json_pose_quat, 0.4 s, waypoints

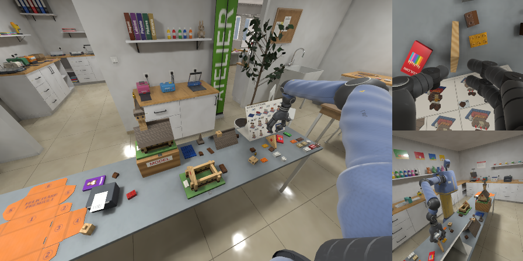R 817 -825 126, -2 5 -100, 12 99 5, 29, tips 0 -26 176, 15 25 178, -15 25 178. Base. Camera 141 -29 767, 77 -18 -61, -23 -97 -1
{"arm": {"position": [0.817, -0.825, 0.126], "rotation": [0.011, -0.060, -0.998, -0.026], "gripper": 0.029, "thumb": [0.000, -0.026, 0.176], "index": [0.015, 0.025, 0.178], "middle": [-0.015, 0.025, 0.178]}, "base": [0.000, 0.000, 0.000]}

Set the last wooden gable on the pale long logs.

{"arm": {"position": [0.803, -0.827, 0.081], "rotation": [0.067, -0.055, -0.996, -0.029]}, "base": [0.000, 0.000, -0.001]}
